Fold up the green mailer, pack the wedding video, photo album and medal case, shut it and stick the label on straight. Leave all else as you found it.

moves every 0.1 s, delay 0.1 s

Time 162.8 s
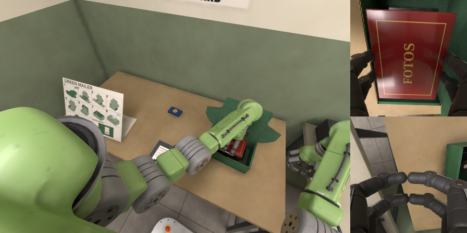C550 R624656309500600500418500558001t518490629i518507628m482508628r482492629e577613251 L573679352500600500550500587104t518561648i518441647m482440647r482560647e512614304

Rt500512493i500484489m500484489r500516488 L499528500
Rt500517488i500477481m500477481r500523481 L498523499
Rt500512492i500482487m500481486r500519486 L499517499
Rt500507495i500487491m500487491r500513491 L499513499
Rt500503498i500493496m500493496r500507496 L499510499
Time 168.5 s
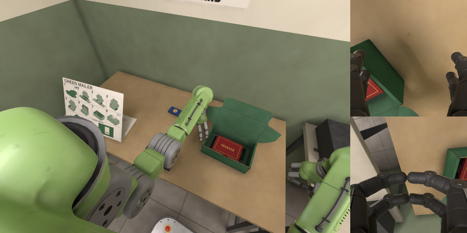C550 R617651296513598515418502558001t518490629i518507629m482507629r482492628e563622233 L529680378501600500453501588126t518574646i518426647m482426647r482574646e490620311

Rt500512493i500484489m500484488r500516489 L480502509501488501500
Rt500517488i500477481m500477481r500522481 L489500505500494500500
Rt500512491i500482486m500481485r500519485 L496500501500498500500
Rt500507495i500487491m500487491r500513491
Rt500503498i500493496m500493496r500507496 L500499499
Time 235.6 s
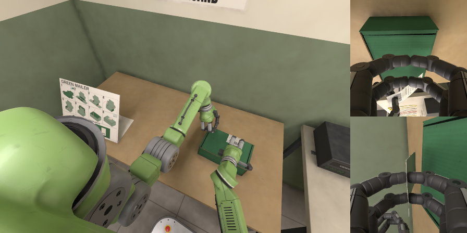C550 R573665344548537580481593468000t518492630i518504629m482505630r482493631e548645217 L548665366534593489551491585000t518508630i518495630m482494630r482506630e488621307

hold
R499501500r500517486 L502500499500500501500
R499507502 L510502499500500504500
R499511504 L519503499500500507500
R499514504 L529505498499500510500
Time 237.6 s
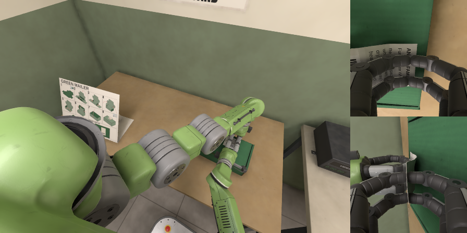C550 R571674345548537579481593468000t518492630i518504629m482505630r482493630e547646219 L579683359498600498551503586000t518508630i518495630m482494630r482506630e522601313

L498504498
L498503498501500500500m500501499
Lt500493496i500510494m500509495r500490494
Lt500487490i500519485m500519486r500480485
Rt500506496i500490494m500490495r500515488 Lt500482486i500525478m500526479r500474478
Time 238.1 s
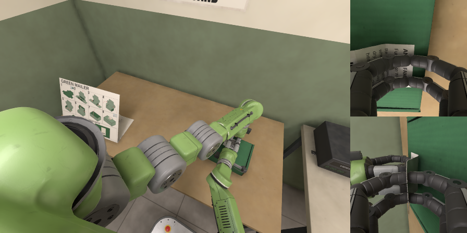C550 R571674345548537579480593468000t518493629i518505630m482505630r482494630e548646219 L580684359500600500550500586000t518508630i518496630m482494629r482506630e521605312

Rt500502498i500495498m500496498r500507495 Lt500483487i500525479r500475479
R499497500t500499500i500500501m500499500r500499500 Lt500484488
Rt500499500i500501500m500501500 Lt500484488m500526480r500474480
Rt500498500i500502500m500502500r500498500
Rt500498499i500502499m500502499r500498499 Lr500474479
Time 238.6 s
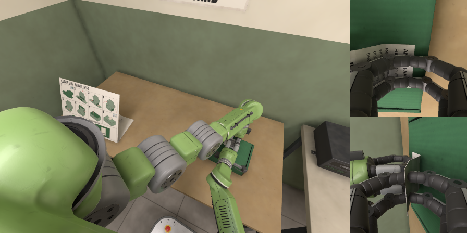C550 R571674346548537579481593468000t518491630i518506631m482506631r482492631e548646219 L579685359500600500551500586000t518506629i518497629m482495629r482505629e521605312

Rt500496499i500505499m500505499r500495499
Rt500494500i500508500m500509500r500494500 Lt500487490i500521483m500523483r500477482
Rt500496501m500509500 Lt500491493i500516488m500517488r500482488
Ri500504501 Lt500495496i500510493m500512493r500488493
Rm500504501 Lt500499499i500504497m500505497r500495497
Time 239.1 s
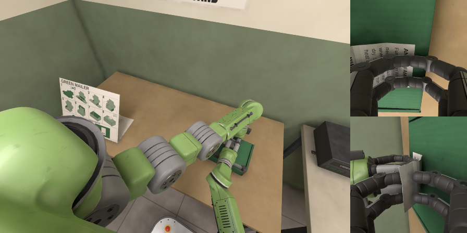C550 R571673346548537579481593468012t518485630i518513630m482515630r482486631e548646219 L580685359500600500551500586000t518507629i518497629m482495629r482505630e521606312

R499501498i500502501 Lt500502500i500499500m500501499r500499499
R498500496i500503501m500499501 Lt500499499i500502499m500504498r500496498
R496501493m500498500 Lt500491495i500513491m500515491r500486491
R495502490 Lt500484489i500522482m500524482r500477482
R493503486i500503500m500498500 Lt500483488i500524480m500526480r500474479
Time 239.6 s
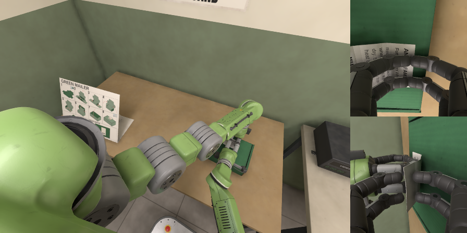C550 R571673345548537579481593468013t518485630i518514631m482517631r482485631e548646218 L580685359500600500551500586000t518508629i518497629m482494629r482505629e521606312

R490504483m500499500
R488501481i500503500
R488499478 Lm500526480
R492495478498500502500i500501500
R496493480494500504500i500499500 Lt500483488i500525480m500527480r500473479
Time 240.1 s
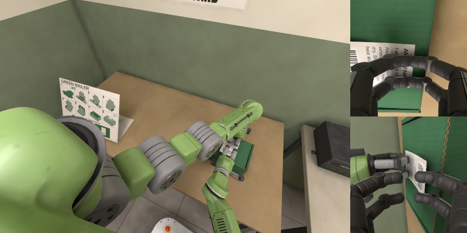C550 R565674335548538579481593468016t518485630i518517631m482515631r482485631e549645210 L580685359500600500550500586000t518506629i518497629m482495629r482505629e521606312

R500492482491500505500i500498500
R503492483490500505500
R509491485490500506500 Lt501484487i500524479m500526478r500474478
R513491487489500506500 Lt501487490i500521483m500522482r500477482
R516490487487500507500 Lt500492493i500515488m500517487r500483487
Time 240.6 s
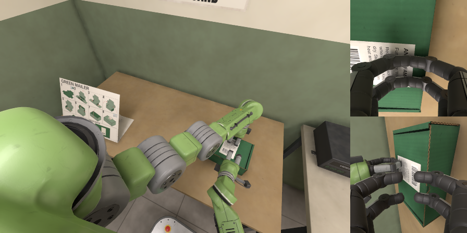C550 R566671326544554572472584454014t518485630i518515631m482515631r482485631e550643204 L580684360500600500550500586000t518506629i518496629m482495630r482505630e521605312

R518489486487500508500 Lt500496496i500509493m500511492r500489492
R519488486487501508500 Lt500500499i500503498m500505497r500495497
R518489487486501508500 Lt500503500i500498500m500500499r500500499
R516490489487500507500 Lt500500499i500501499m500503499r500497499
R515491490489500506500 Lt500491495i500513491m500515491r500486491
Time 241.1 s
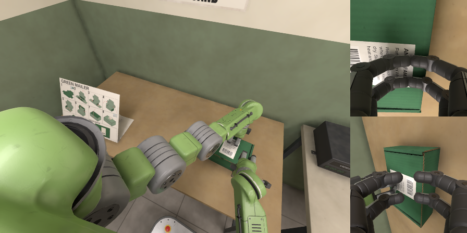C550 R576666318534575556461566436014t518485630i518515631m482515631r482485631e547639209 L580685360500600500551500586000t518509629i518496629m482494629r482506629e521606312

R511493492492500504500 Lt500484489i500522482m500524482r500477482
R507495494494500503500 L498501499t500483488i500523480m500526479r500475479
R503497497 Lt500484489i500523481m500526480r500475480
R501498499 Li500524481
Lr500474480
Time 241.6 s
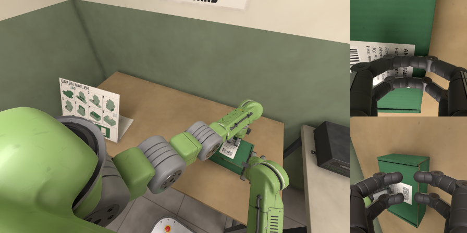C550 R581663314528584546457554427014t518485630i518515631m482515631r482485631e548637215 L579685359500600500551500586000t518506628i518496628m482495629r482505628e520605312

Lt500484489
Lt500485489i500523481m500525480r500475481
Lt500489492i500518486m500520485r500480486
Lt500486489i500522481m500524480r500476481
R498500500 Lt500485488i500524480m500526479r500475479
Lt500484488r500474479
R499500500
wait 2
Rt500495500i500505500m500504500r500495500 L498496499t500483488i500525480m500527479
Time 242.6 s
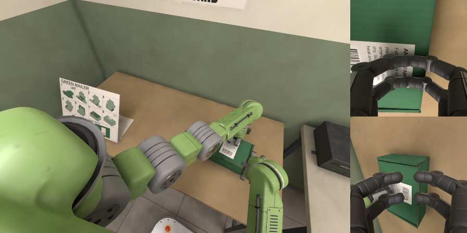C550 R581663314528584545457554427014t518485630i518515631m482515631r482485631e548637215 L580685360500600500550500586000t518506629i518497629m482495629r482505629e521605312

Rt500490501i500510500m500510500r500490500 L497490498
Rt500485501i500515500m500515500r500485500 L497487495r500473479
Rt500487502i500514501m500514501r500486501 L494489491
Rt500492501 L491494487m500527478
L491500485r500473478
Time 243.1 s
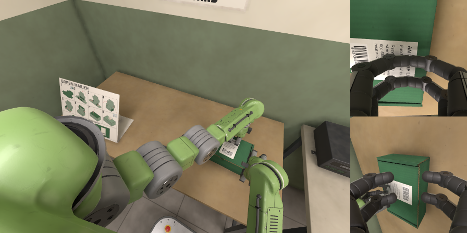C550 R581663314528585545457553427042t518470632i518528631m482529631r482471631e548637214 L578681357500600500551500586000t518506629i518496629m482495630r482505630e518609309

L493506488
L495509492t500484487i500525479m500526477r500474478
L497510496t500488490i500520483m500522482r500479482
L498509499t500492494i500515489m500516488r500484488
L499505500t500497496i500509493m500510492r500490492
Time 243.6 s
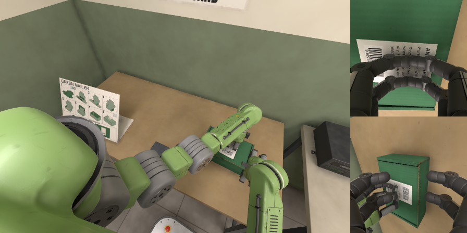C550 R581663314528584545457554427050t518467632i518533632m482533632r482467632e548637215 L575684353500600500551500586000t518506629i518496629m482495630r482505630e514616305

L499501499t500501499i500502498m500504497r500497497
L498496499t500502500i500498500m500501499r500500499
L498491499t500494496i500508494m500511493r500490493
L497488496t500487491i500519485m500521484r500479484
L495489491t500483488i500524480m500526479r500474479
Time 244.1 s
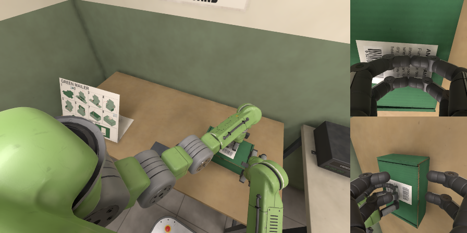C550 R581663314528584545457553427050t518467632i518533632m482533632r482467632e548637215 L575683353500600500550500586000t518508629i518496629m482494629r482506629e514616305

L492494487i500523481
L491500485
L492506488i500524481r500474480
L495509492t500484489m500526479
L498510496t500486490i500522483m500524481r500476482
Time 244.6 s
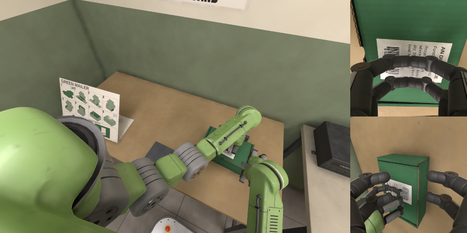C550 R581663314528584545457554427050t518467632i518533632m482533632r482467632e548637215 L572682347500600500550500586000t518506628i518497628m482495629r482505629e510620301

L499509499t500490493i500517488m500519486r500482487
L499505500t500494496i500511492m500513491r500487491
L499500499t500499499i500505497m500507496r500494496
L498496499t500503500i500499500m500501499r500500499
L498491499i500498500
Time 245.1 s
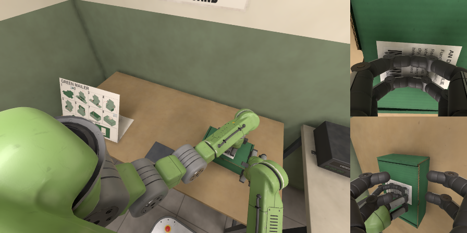C550 R581663314528584545457554427050t518467632i518533632m482533632r482467632e548637215 L572685346500600500550500586000t518508629i518497629m482495630r482505629e510622300

L497488496t500501500m500501499r500500499
L495489492t500497498i500504497m500505496r500495496
L493494487t500490493i500515489m500515488r500485488
L491500485t500484488i500522481m500523480r500477480
L492506488t500503502i500495503m500495502r500506502
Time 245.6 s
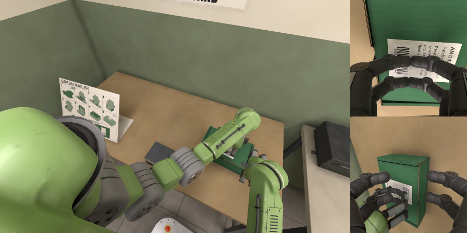C550 R581663314528584545457553427050t518467632i518533632m482533632r482467632e548637215 L570681343500600500551500586000t518508628i518497628m482494628r482506628e507623297

L495509493t500502503m500496503r500504503
L498510497
L499509499t500499501m500499501
L499505499t500498501i500500501m500501501r500500501
L499501499t500498501i500501501r500499501
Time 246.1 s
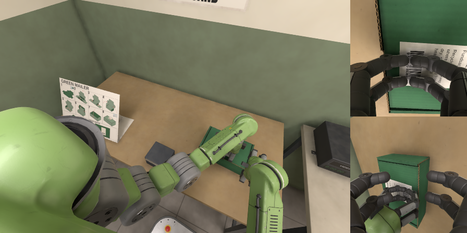C550 R581663314528584545457553427050t518467632i518533632m482533632r482467632e548637215 L568685339500600500551500586001t519509630i518492630m482491630r482509630e505626295

L499495499t500500499i500502498m500502498r500499499
L499490499t500492494i500514490m500513490r500487491
L499491499t500485488i500523481m500522482r500478482
Lt500484488i500523481m500523482r500477482
Lt500485489m500522483
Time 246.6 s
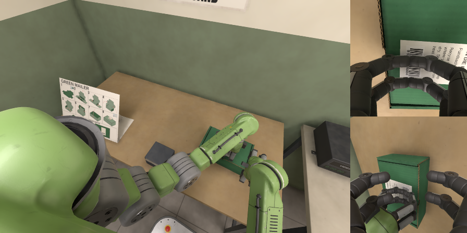C550 R581663314528585545457553427050t518467632i518533632m482533632r482467632e548637215 L567682339500600500551500586000t519506628i518496628m482495627r482506628e504625295

Li500523482
Lt500485489
Li500524482m500523483r500477483
L499500500t500488492i500519486m500518487r500482487
L499500501t500492494i500513490m500513491r500487491
Lt500496497i500507495m500507495r500492495
Lt500501500i500501499m500501499r500499499
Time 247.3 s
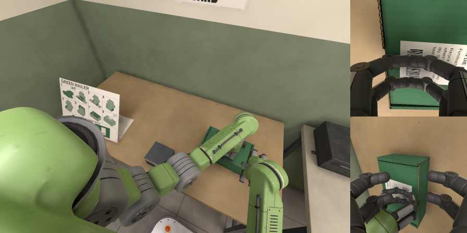C550 R581663314528584545457554427050t518467632i518533632m482533632r482467632e548637215 L567683340500600500551500586000t519506629i518496629m482495628r482506628e505625295

Lt500503501i500498501m500498501r500502501
Lr500502500
L499495499t500503501i500496501m500496501r500503501
L499488500t500512502i500486502m500487502r500513502
L495482503499500498500t500522503i500476503m500476503r500523503
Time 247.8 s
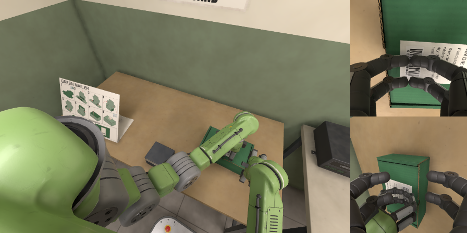C550 R581663314528584545457553427050t518467632i518533632m482533632r482467632e548637215 L567681340500600500551500586002t519510630i518492630m482491629r482509630e505625295

L488479507499500495500t500523503i500475502m500476502r500523502
L480479514498500493500i500484501
L473481519497501490500t500506500m500493500
L468482524496501488500t500500499r500502500
L464483526495501487500
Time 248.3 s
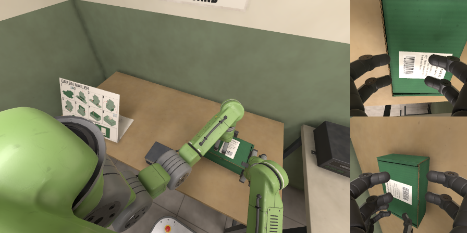C550 R581663314528584545457554427050t518467632i518533632m482533632r482467632e548637215 L558671347513599497551496586053t519535633i518466632m482466632r482534632e497625297

L466483525496501488500
L471485522497500489500i500501500
L477488517497500491500t500499500m500501500r500499500
L483491511498500494500
L490494506499500497500
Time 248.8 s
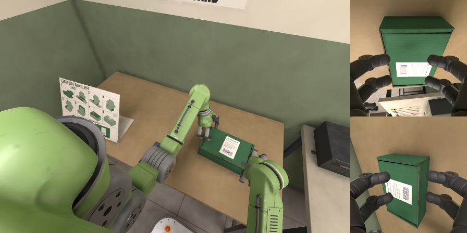C550 R581663314528584545457554427050t518467632i518533632m482533632r482467632e548637215 L544663359533594490550491586051t519533632i518467632m482467632r482533632e485626301

hold
hold
L500500499
hold
hold
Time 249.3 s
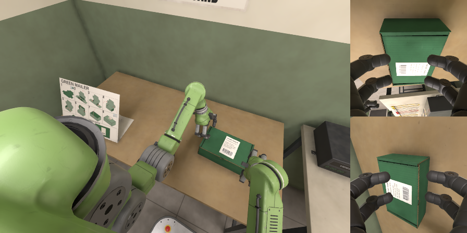C550 R581663314528584545457554427050t518467632i518533632m482533632r482467632e548637215 L542662360535593489550491586050t519533632i518467632m482467632r482533632e484625302

hold
hold
hold
hold
hold
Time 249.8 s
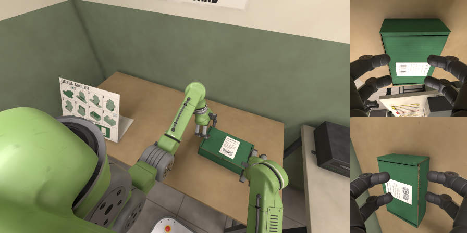C550 R581663314528584545457554427050t518467632i518533632m482533632r482467632e548637215 L542662360535593489550491586050t519533632i518467632m482467632r482533632e484625302

done
